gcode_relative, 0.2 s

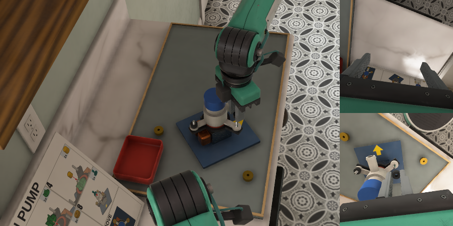R 497 -184 151, -1 0 -100, -55 84 0, 17. L 573 184 210, 0 0 -100, 0 100 0, 110. Base. Camera 495 464 980, 15 -61 -78, -99 -11 -10

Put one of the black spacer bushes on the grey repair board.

T1 G91 G1 X0.3 Y25.1 Z-5.5 A0.0 B0.0 C-6.2 S0.1
